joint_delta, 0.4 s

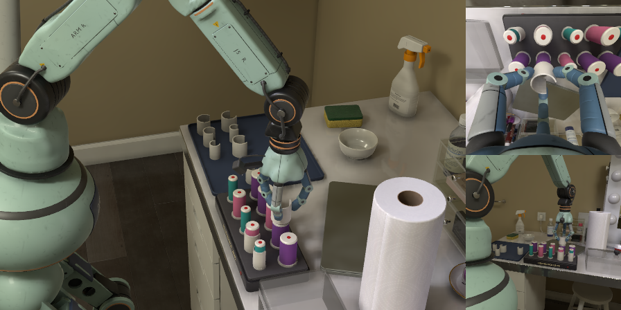R joints 25 30 103 5 40 -90, 433 -211 137, 0 0 -100, 48 88 0, 35, tips 0 -25 146, 22 13 146, -22 13 146. Torso joints 271. Base. Camera 88 -1325 1101, 17 79 -58, 98 -22 0

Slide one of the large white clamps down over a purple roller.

R497543503505454491485t500510496i488492495m513493494 B500500500
